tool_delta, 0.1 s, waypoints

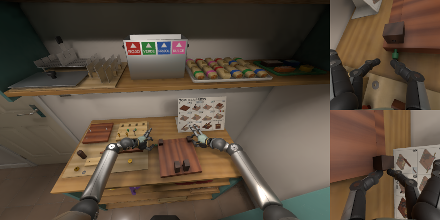R 215 731 494, -46 65 61, -10 -72 69, 7, tips 0 -13 145, 23 102 129, 0 12 146, -23 102 129. L -100 752 476, 58 67 46, 23 41 -88, 23, tips 0 22 145, 23 -102 129, 0 -19 147, -23 -98 133. Base. Head 0 41. Camera 797, 0 66 75, 100 0 0

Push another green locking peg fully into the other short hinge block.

R504501503500501500501t500500500i500500500m500500500r500500500 L511503508501501500505t500506502i500501500m500500500r500497497 B500500500 E499500
